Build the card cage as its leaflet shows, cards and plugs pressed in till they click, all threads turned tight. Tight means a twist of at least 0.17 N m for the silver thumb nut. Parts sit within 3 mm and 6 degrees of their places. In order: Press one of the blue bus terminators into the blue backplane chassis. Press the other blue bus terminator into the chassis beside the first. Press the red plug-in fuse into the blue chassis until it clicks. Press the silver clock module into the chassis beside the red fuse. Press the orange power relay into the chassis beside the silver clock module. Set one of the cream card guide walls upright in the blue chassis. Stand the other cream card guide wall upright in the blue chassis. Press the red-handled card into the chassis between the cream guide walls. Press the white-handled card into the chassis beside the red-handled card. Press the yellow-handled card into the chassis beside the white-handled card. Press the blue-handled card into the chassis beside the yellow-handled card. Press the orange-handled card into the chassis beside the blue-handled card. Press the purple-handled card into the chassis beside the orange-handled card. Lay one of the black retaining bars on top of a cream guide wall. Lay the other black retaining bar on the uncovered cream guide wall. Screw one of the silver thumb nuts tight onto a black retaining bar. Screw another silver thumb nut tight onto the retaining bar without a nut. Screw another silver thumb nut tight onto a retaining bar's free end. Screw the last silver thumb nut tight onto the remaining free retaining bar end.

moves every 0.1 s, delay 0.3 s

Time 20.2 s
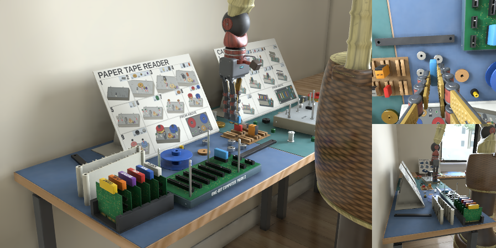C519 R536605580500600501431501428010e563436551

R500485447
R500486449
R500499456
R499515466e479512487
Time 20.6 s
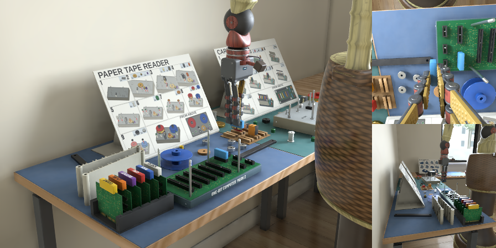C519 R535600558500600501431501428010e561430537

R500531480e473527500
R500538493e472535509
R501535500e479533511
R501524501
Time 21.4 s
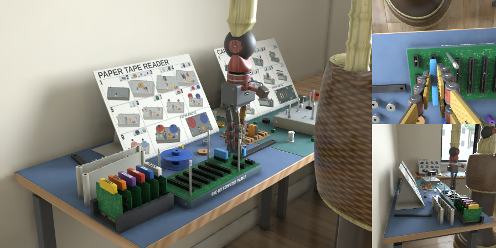C519 R535616541501600500431500428010e549443534

R501500500
R501502500
R501505499
R501506499
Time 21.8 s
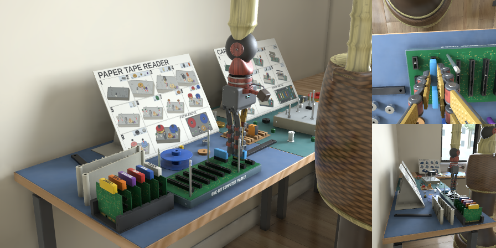C519 R535616540500600500431500428010e549443534

R501506500
R501505500
R502505499
R501507499
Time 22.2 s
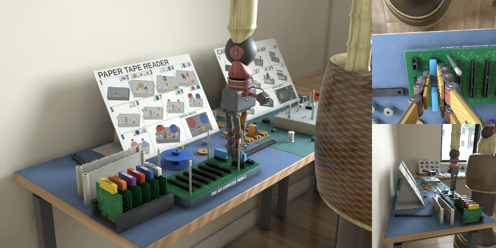C519 R535619540500600500431500428010e548446534

R501510500
R501513500
R501516500
hold
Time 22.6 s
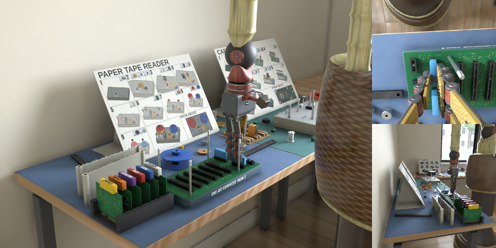C519 R535621540500600500431500428010e547448535

hold
R500499500
hold
hold
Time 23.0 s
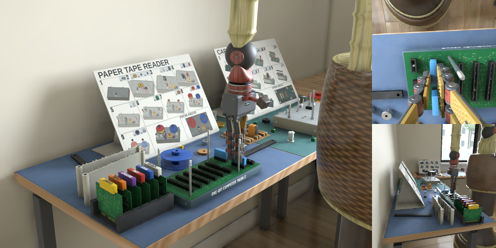C519 R535621540500600500431500428010e547448535

hold
hold
hold
R500498500
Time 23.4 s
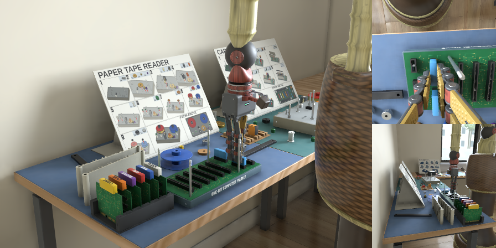C519 R535621540500600500431500428010e548448534

hold
hold
hold
R500499500500500500510
R500499500500500500508
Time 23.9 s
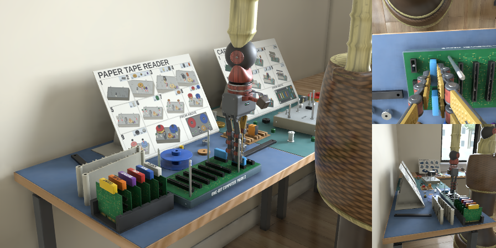C519 R535621540500600500431500428010e548448534

hold
hold
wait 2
R502497499
R502488500
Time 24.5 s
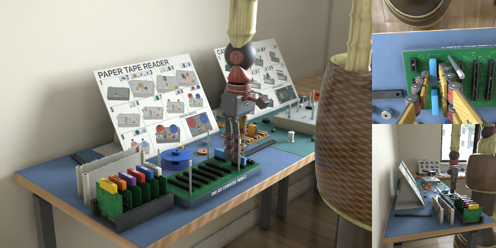C519 R535621541500600500431500428021e548448534

R501477500
R501463500
R502455500
R502453509
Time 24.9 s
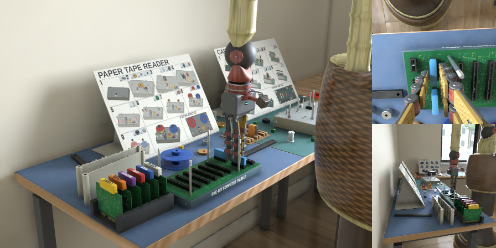C519 R535618541500600500431500428019e550444533

R503460519
R505479536
R506498550
R508510556
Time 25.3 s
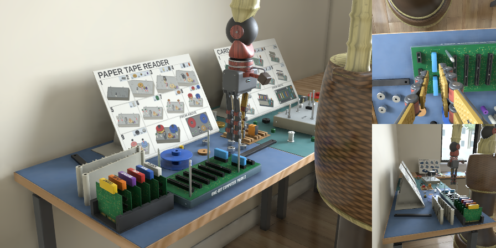C519 R535603542500600500431500428019e557432531

R507511557
R508511555
R509510555
R509508555501499500500
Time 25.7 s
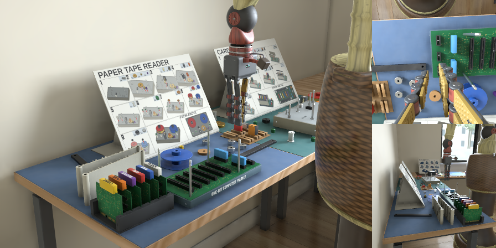C519 R537600563500600499431500428019e564432545

R508505557
R508503558
R508502557
R508502557
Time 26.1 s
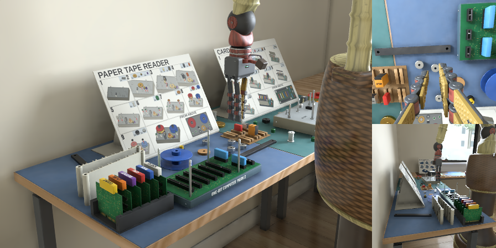C519 R540604586500600499431499427019e568438559

R508503555
R508507551
R507512543
R504517526
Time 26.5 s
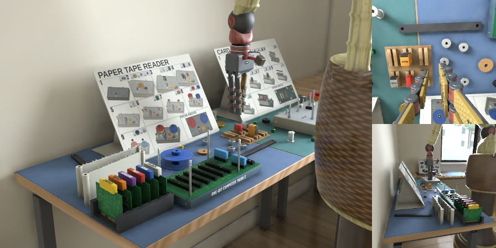C519 R542606607500600499431499427019e571443568

R502518509
R501512500
hold
hold
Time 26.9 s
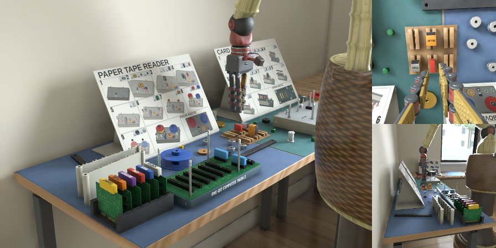C519 R545612625500600499431499427019e573454578

hold
R501508499
R502517499
R502521498
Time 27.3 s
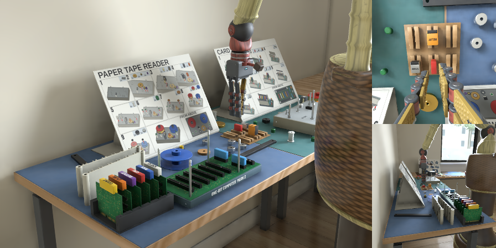C519 R545615625500600500431500427019e573455578

R501518500
R501516499501500501500
R501513499
R502507498
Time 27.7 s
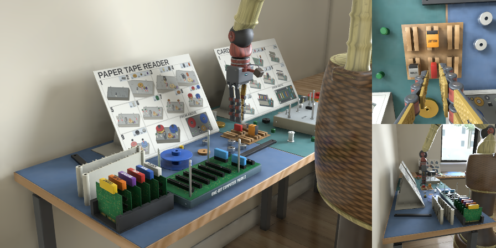C519 R545622625500600499431500427019e572461580

hold
hold
hold
hold
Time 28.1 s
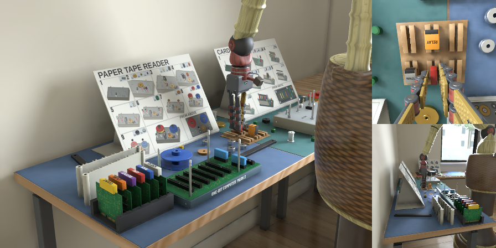C519 R545627624500600500431500427019e571464581

R501498500500500500481
hold
hold
hold
hold
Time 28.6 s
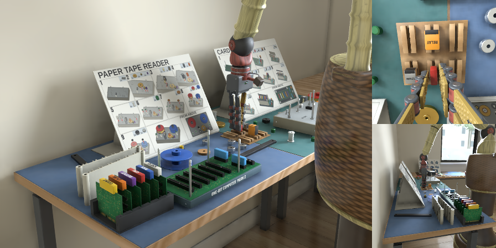C519 R545627625500600500431500427019e571464581

hold
hold
hold
hold
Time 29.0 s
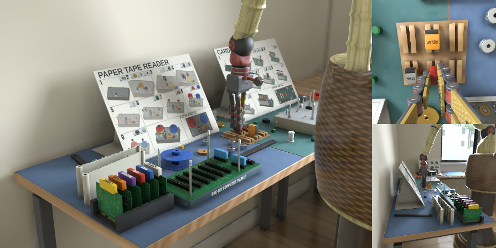C519 R545627625500600500431500427011e571464581

hold
R501493499
R501484499
R501473495
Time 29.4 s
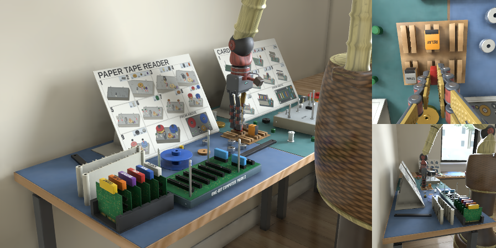C519 R545627625500600500431500427011e571464581

R501466487
R501466474
R501474460
R501484450
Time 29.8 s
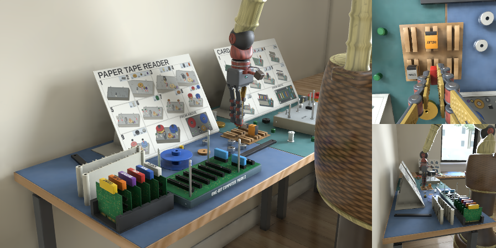C519 R545618622499600501431500427010e573456578

R501492446
R501497446
R501501446
R501502446
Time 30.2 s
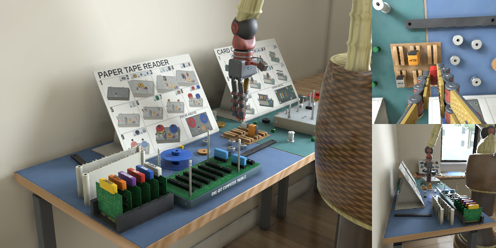C519 R545610603500600501431501427010e571445567

R501502446
R501501445
R501499445
R501496446
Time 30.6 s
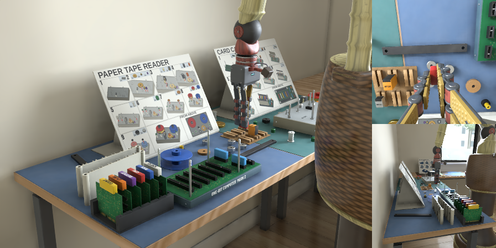C519 R545611581500600501431501427010e566441557

R501494446
R501496449
R501501454
R501508467
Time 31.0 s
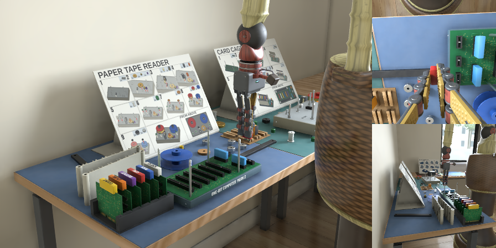C519 R545611561500600501431501427010e562439548

R501515484
R501515497
Re476508514
R501500500
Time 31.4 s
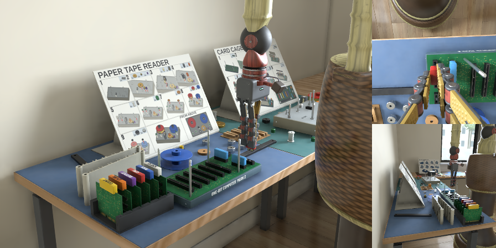C519 R545614544500600500431500427010e556441538

Re479500510
Re480499511
R501499499
Re505504495
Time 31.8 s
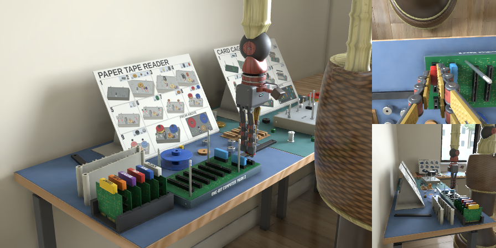C519 R545616545500600500431500427010e555442538

R500502500
R500505500501501500500
R501507499
R501506499
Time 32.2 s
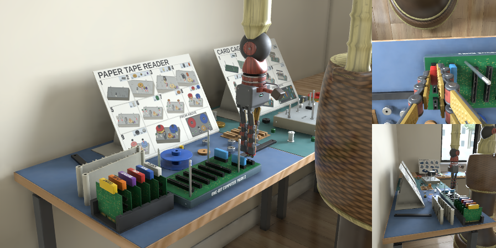C519 R544616545500600500431500427010e555443538

R501505500
R501505500
R501508500
R501512500
